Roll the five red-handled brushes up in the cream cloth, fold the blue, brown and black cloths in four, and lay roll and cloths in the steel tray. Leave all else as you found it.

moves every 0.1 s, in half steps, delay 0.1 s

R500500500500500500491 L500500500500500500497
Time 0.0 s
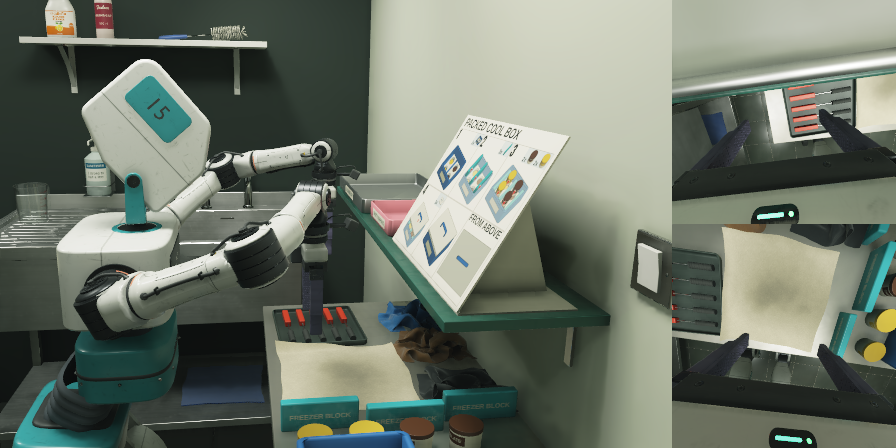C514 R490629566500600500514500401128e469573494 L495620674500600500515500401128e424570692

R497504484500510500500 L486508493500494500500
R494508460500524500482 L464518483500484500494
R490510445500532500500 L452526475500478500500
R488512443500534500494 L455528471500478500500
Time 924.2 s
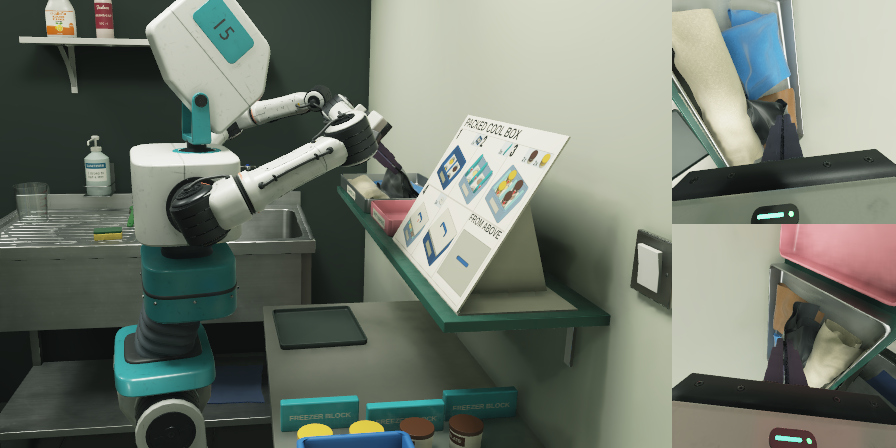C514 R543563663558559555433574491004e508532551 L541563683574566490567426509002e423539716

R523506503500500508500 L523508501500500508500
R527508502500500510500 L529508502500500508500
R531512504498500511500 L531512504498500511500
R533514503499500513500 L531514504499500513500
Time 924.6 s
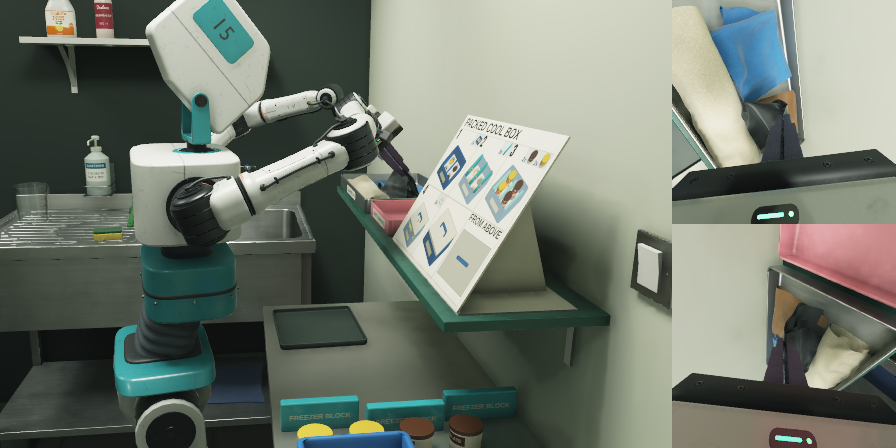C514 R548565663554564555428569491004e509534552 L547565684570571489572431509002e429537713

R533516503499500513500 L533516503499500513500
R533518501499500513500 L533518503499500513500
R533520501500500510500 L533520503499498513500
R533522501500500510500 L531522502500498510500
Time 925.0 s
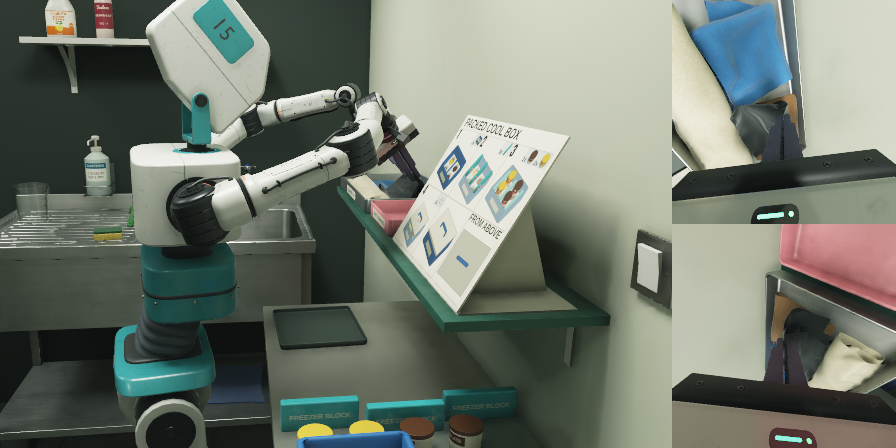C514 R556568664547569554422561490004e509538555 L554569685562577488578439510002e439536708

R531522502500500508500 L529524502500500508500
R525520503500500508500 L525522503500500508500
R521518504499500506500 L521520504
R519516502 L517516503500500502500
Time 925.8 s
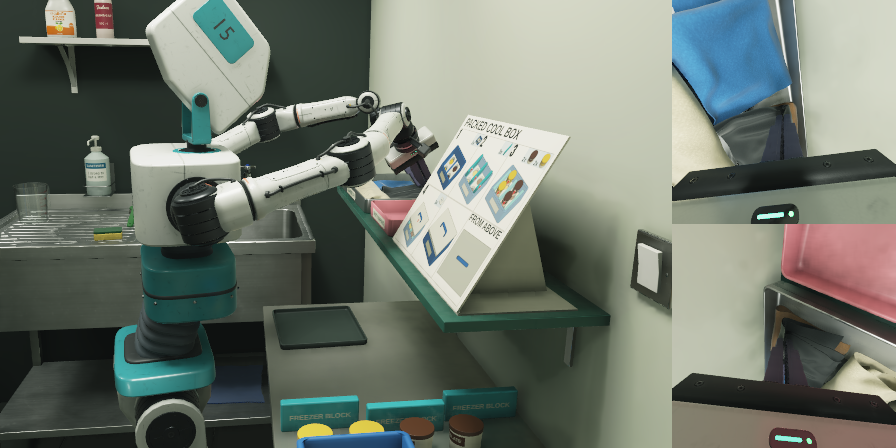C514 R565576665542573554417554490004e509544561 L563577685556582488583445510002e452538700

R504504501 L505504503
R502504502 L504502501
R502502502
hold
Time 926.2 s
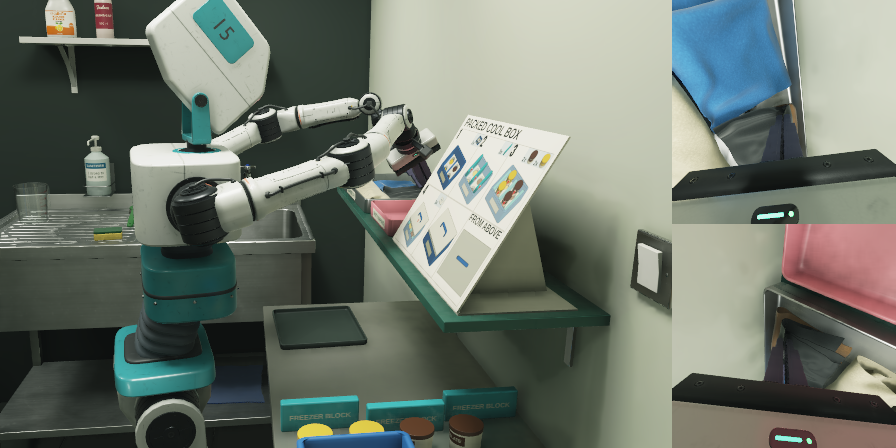C514 R566577665542573554417555490004e509544562 L564577686556582488583445510002e453539699

hold
hold
R500500500498498500514 L500500500500500502516
hold
R500500500500500500500
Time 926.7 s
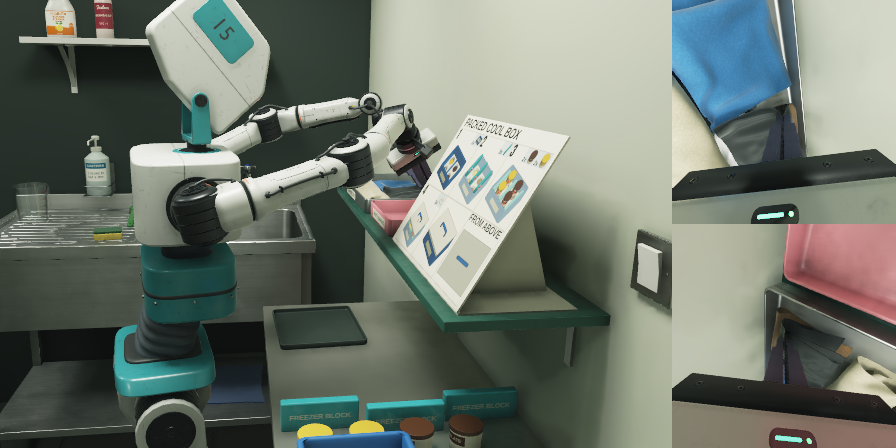C514 R566577665541574553417554489005e509544562 L564577686555582488583446510002e453539699

hold
hold
hold
R500500500500500500504 L500500500500500500504
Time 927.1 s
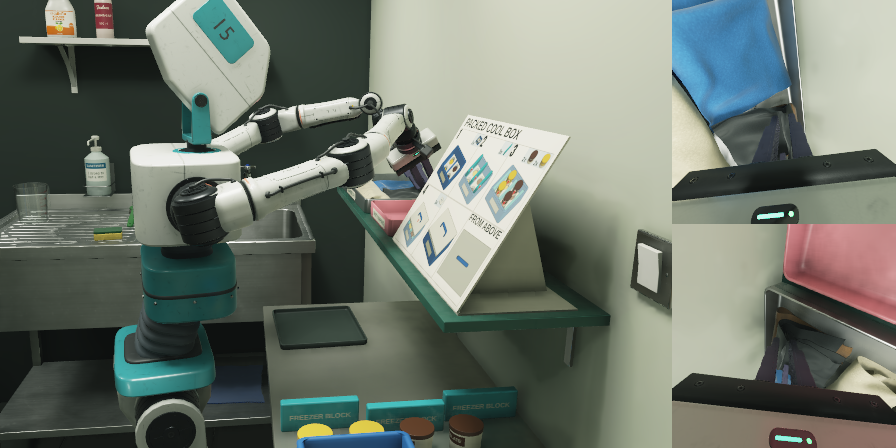C514 R566577665541574553417554489018e509544562 L564578686555583488583446510018e454539699

R502498500 L502498500
R502494500500500500504 L502494500500500500504
R502492500 L502492500
R498484500 L498484500
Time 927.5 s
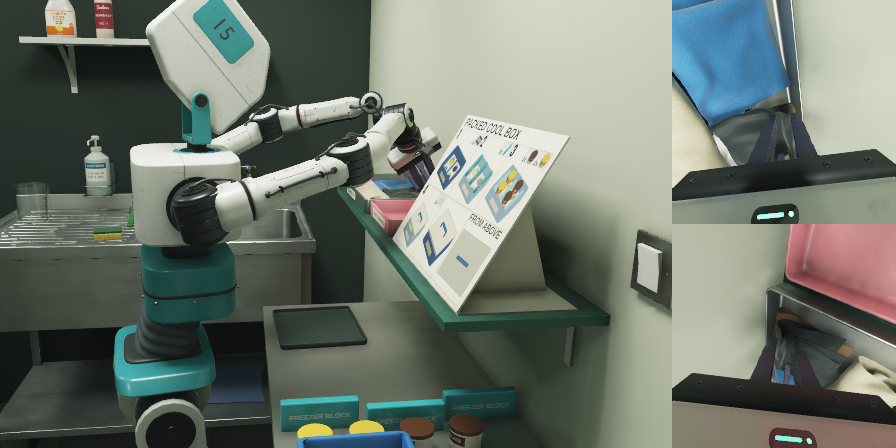C514 R566576665541574553417555489026e508544562 L564577686555583488583446510026e454538698

R490472502 L492474500
R482462502500500500504 L484466501500500498504
R478462503 L478464503
R477476505 L475468507500500500505e481480506
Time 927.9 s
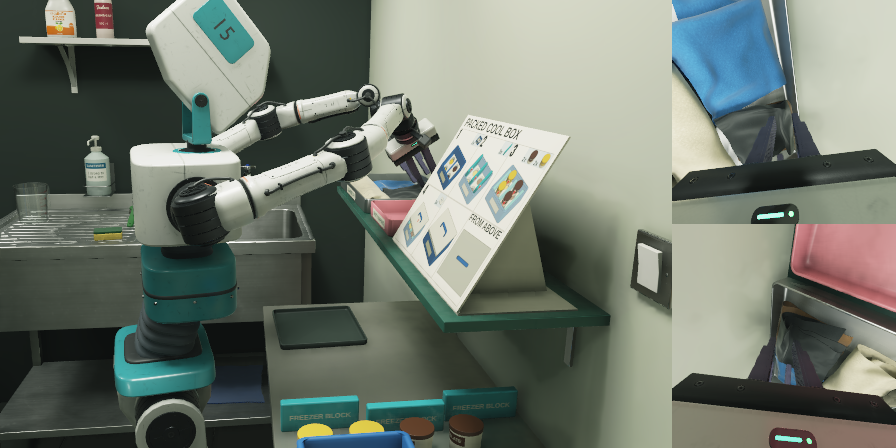C514 R563569665541574553417554489030e507540563 L561570686556582488583445510030e452536699

R477494509 L474476514
R478508511 L474484522500500500505
R479516515 L473490528
R481520514 L471490529498500502505
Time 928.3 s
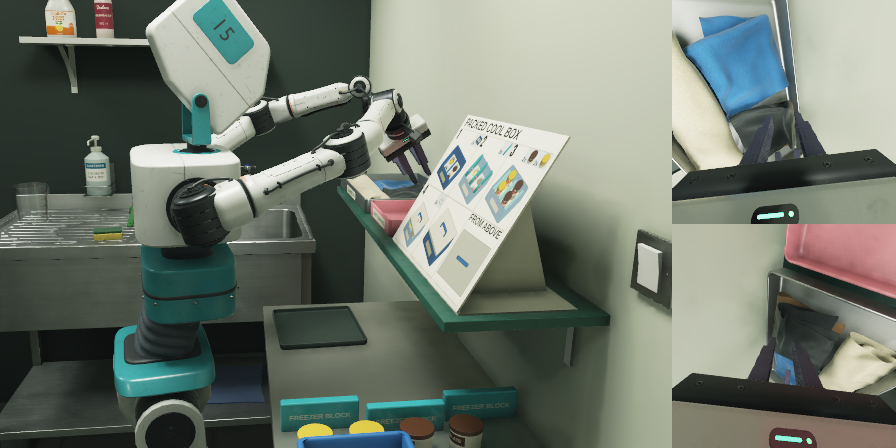C514 R558569668542574553417555489030e506540563 L555566690556582488583445510040e446534702

R484522512 L475490526
R491520506 L478490521500500500505
R500520502 L481488514
R506518501 L482484512500500500505
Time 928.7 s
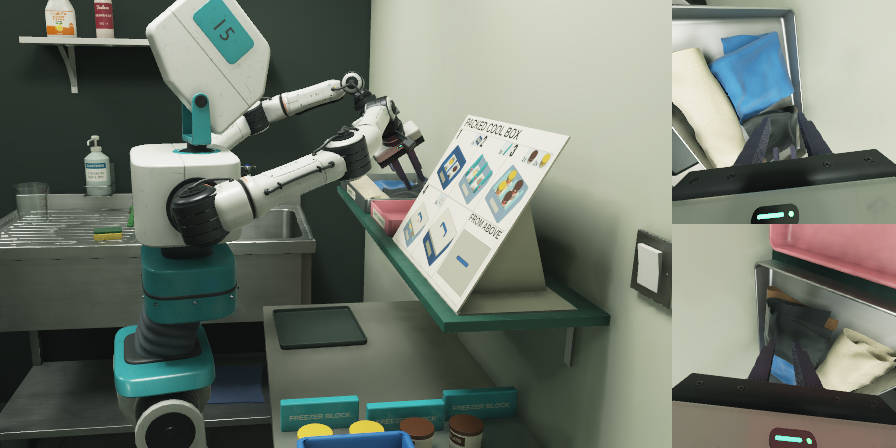C514 R556574669541574553417554489030e507542563 L550563695556582488583445510050e442534705

R508518500 L484484510
R509518502 L486486509500500500505
R509514502 L489488506
R504508501 L495492503
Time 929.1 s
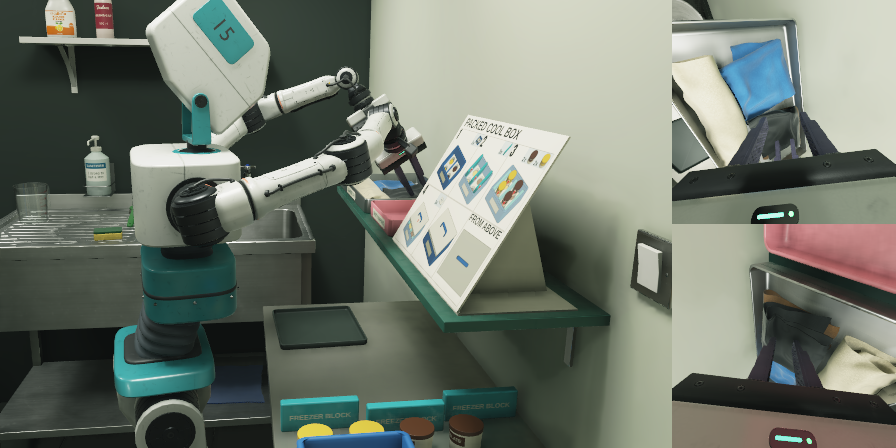C514 R558577670541574553417554489030e507543563 L547561697556582488583445511060e440533706

R502504500 L498496500
hold
hold
hold
R499500496
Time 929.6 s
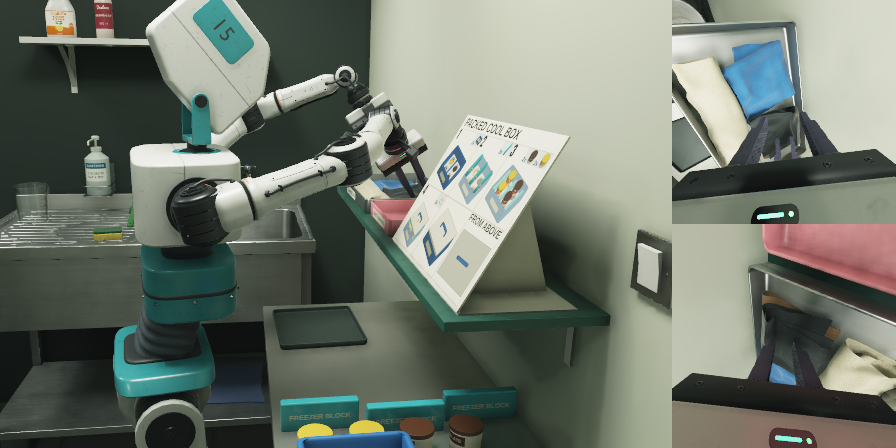C514 R558578670541574553417554489030e508544564 L547560697556582488583445511060e440533706

R501500494
R502500491 L500500500
R502500491
R500500492
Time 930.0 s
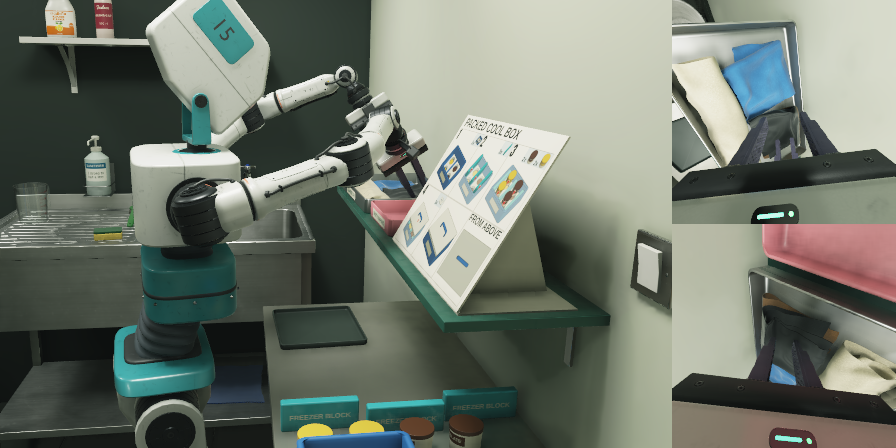C514 R559578668541574553417554489030e508544562 L547560697556582488583445510060e440533706

R501500494
R501500496
R500500498
hold
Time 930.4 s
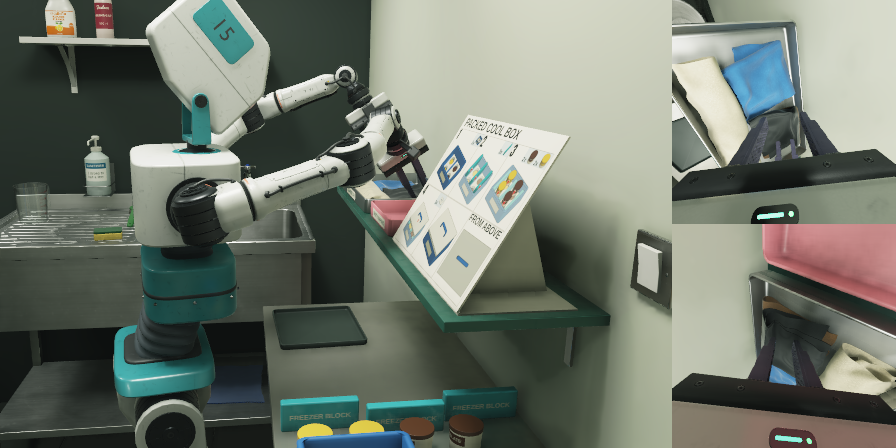C514 R559578667541574553417554489030e509544561 L547560697556582488583445510060e440533706

hold
R499498506
R497498515
R495498517
R497498513
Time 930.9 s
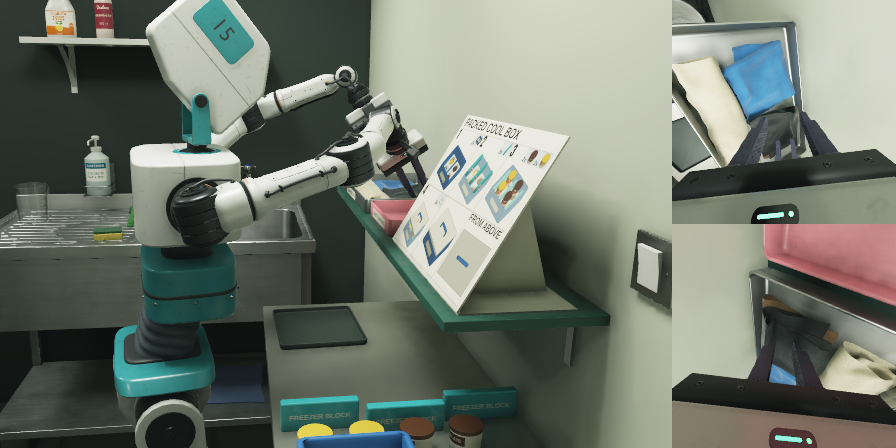C514 R558578669541574553417554489030e508544563 L547560697556582488583445510060e440533706

R499500506
R498504502
R500506500
R502506500
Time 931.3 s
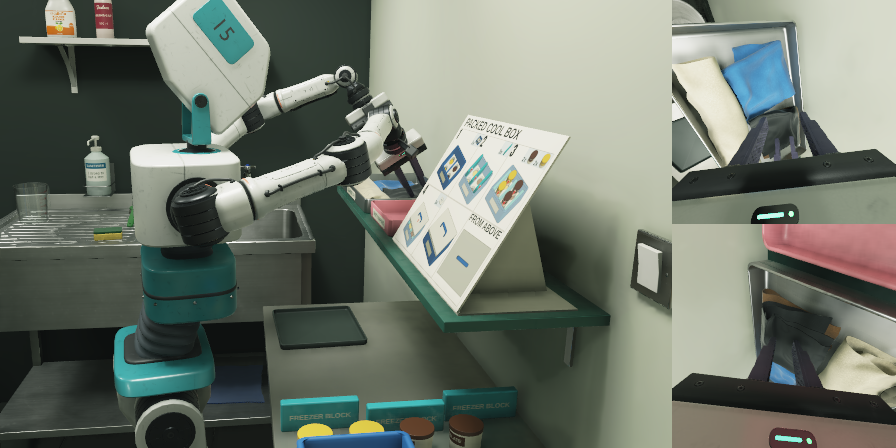C514 R558578670541574553417554489030e507544564 L547560697556582488583445510060e440533706

R502504498
R501502496
R501500494
R500500492
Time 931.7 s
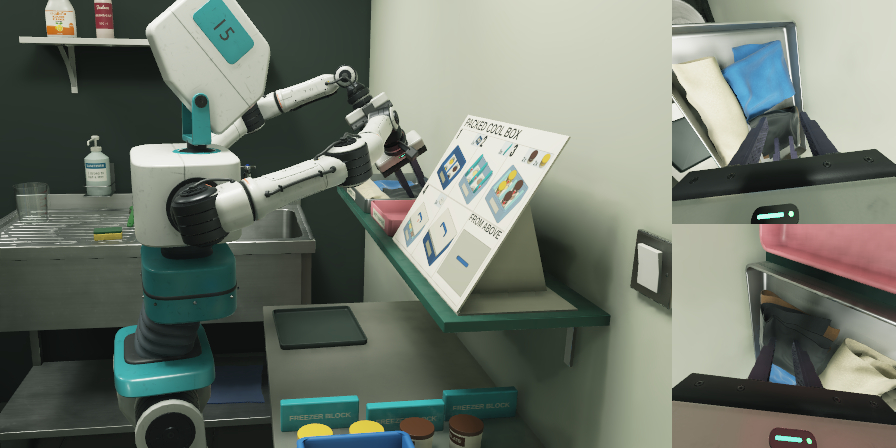C514 R558579670541574553417554489030e508544564 L547560697556582488583445510060e440533706

R500500492
R501500494
R501500496
hold
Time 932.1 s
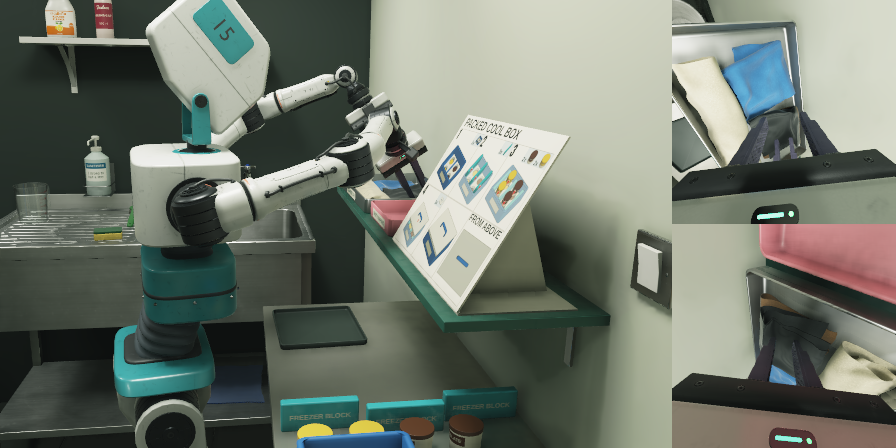C514 R558579668541574554417554489030e509544562 L547560697556582488583445510060e440533706

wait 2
R500502500
R500502498
R501502496
R501502496
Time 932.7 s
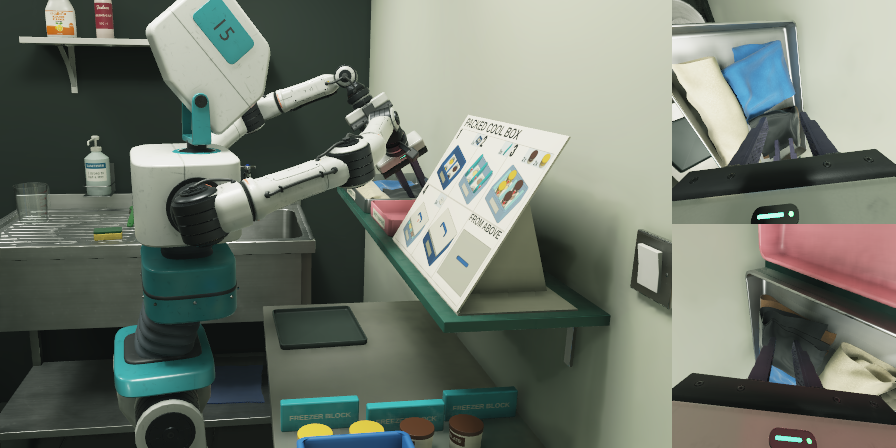C514 R558579668541574553417554489030e509544561 L547560697556582488583445510060e440533706

R501502494
R501500494
R502500491500500500503
R501500494500500500503
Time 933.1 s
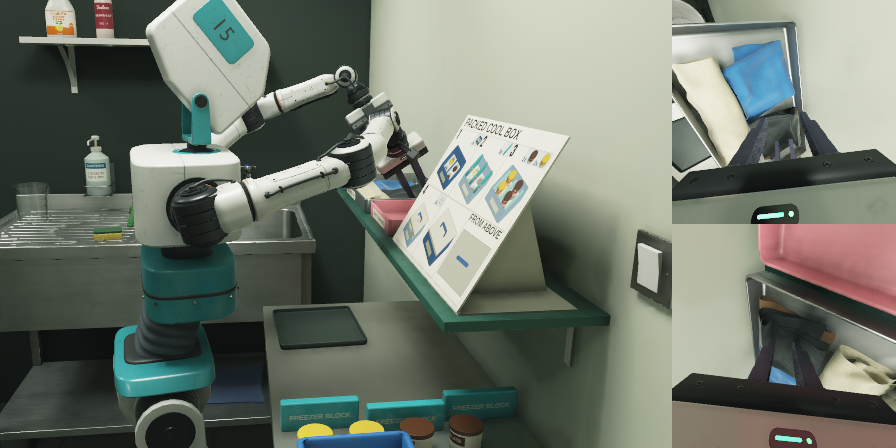C514 R558579667541574554417554489030e509544560 L547560697556582488583445510060e440533706

R501500494
hold
R502500498500500500503
hold
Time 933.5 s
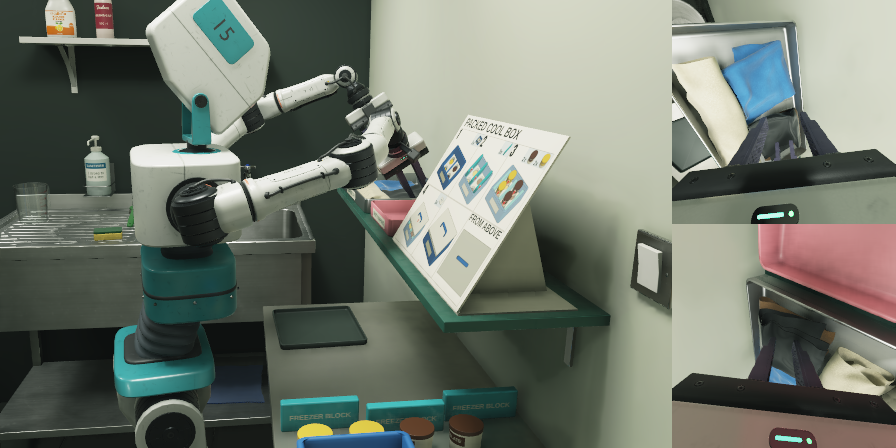C514 R559579666541574554417555489030e510544558 L547560697556582488583445510060e440533706

hold
hold
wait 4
R500498500
hold
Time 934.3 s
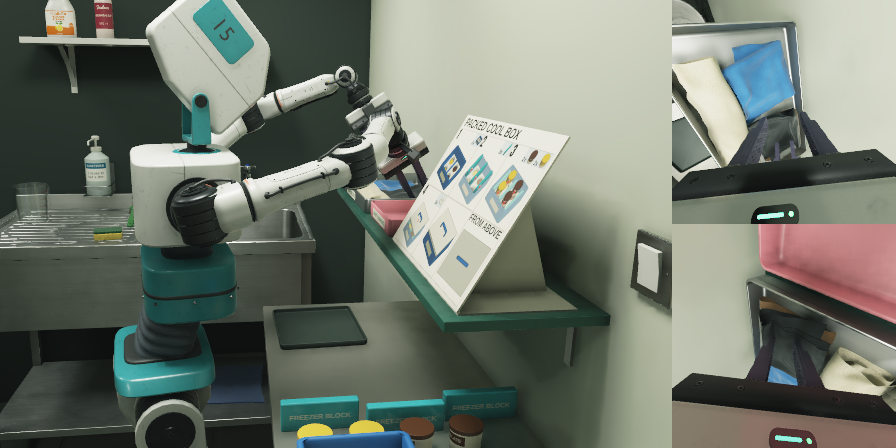C514 R559579665541574554417555489033e510544558 L547560697556582488583445510060e440533706

R500500498
R499500496
R501500494
R501500494
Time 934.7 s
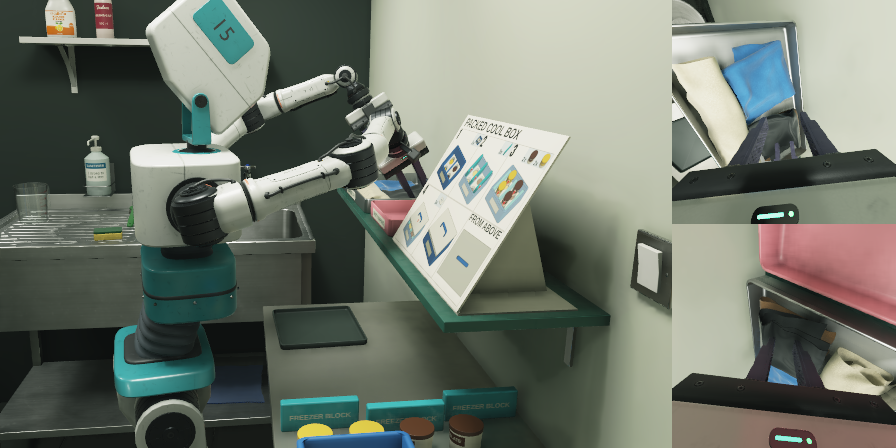C514 R559579665541574554417555489033e510544558 L547560697556582488583445510060e440533706

R501500496
R501500496
hold
hold
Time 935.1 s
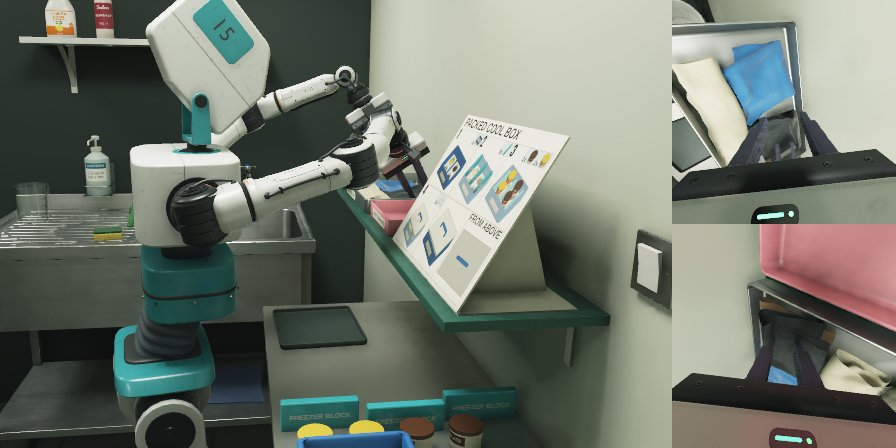C514 R559579664541574554417555489033e511544557 L547560697556582488583445510060e440533706

hold
R498488498
R496478499
R495472497
R494474499500502502500
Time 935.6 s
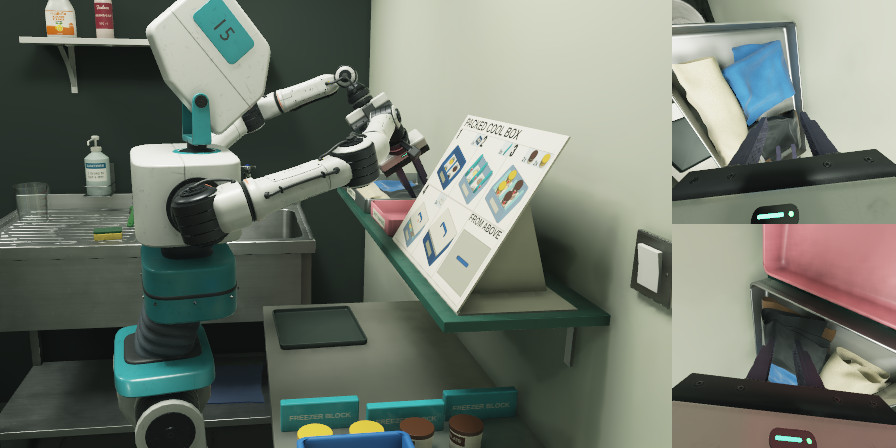C514 R558577664541574554417555489033e510543557 L547560697556582488583445510060e440533706

R494482499505512505500
R493490497509524506497
R493492495514530507500
R491492494514530507500
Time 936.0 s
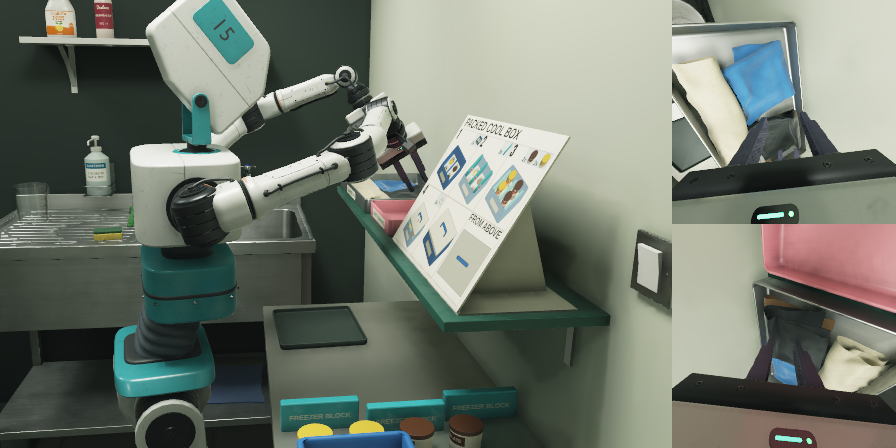C514 R557573663544573552415552499033e510540557 L547560697556582488583445510060e440533706

R489496494512528508500
R489496494512528508500
R489496494514530509500
R489496494514530509500
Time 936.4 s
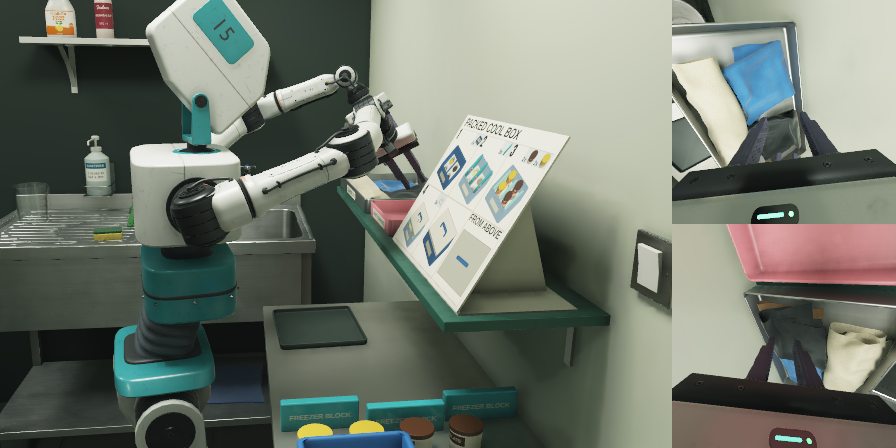C514 R555571662551571549414546523033e509538556 L547560697556582488583445510060e440533706

R491498496512530508500
R493498495512530508500
R493500497512528508500
R497500496514528507500
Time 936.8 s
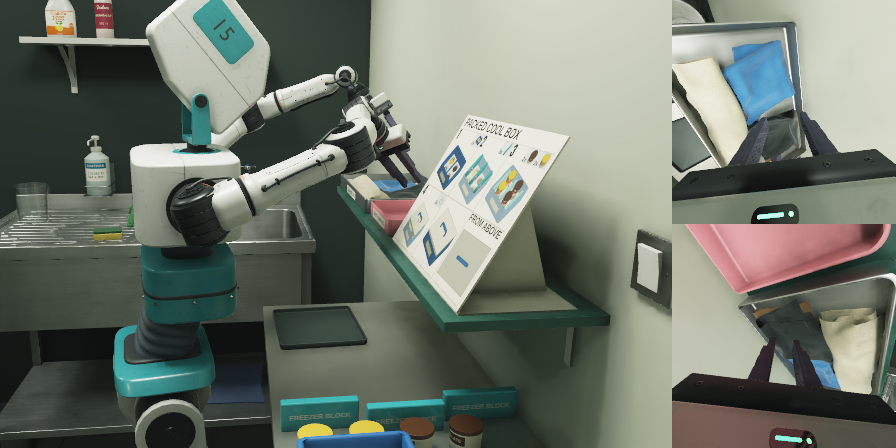C514 R553571661557569544420537546030e508536557 L547560697556582488583445510060e440533706

R498500500514530509500
R498502500512530510500
R500502502512530508500
R502504500512528508500
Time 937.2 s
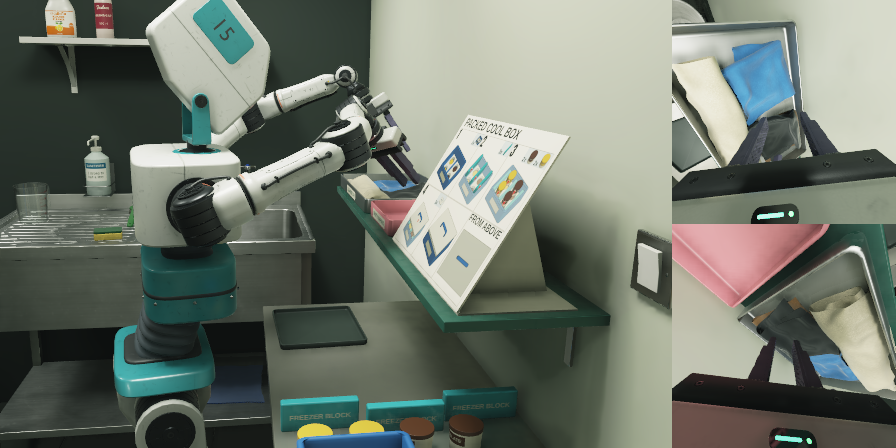C514 R552571660562569536432525569030e505536563 L547560697556582488583445510060e440533706

R504506499514528507500
R504508499514530507497
R504508499512530508500
R502508502512530508500
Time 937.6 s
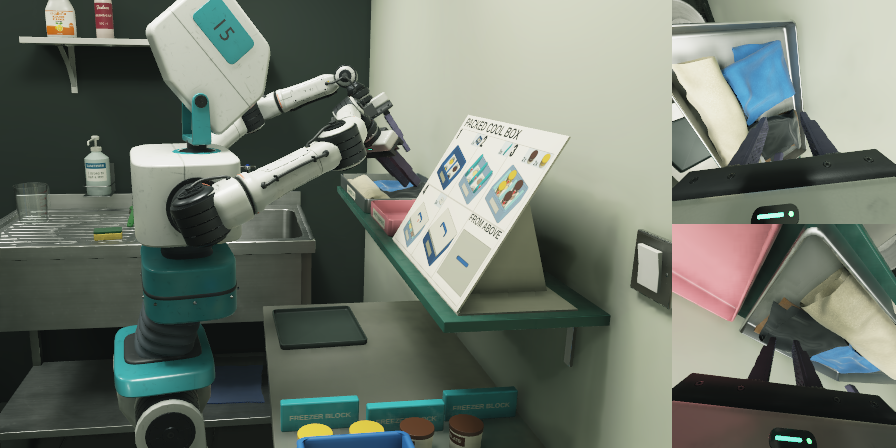C514 R553572660565570530445515582030e503536566 L547560697556582488583445510060e440533706

R502508502514528507500
R504510499514528507500
R504510499514530509500
R502510502512528508500
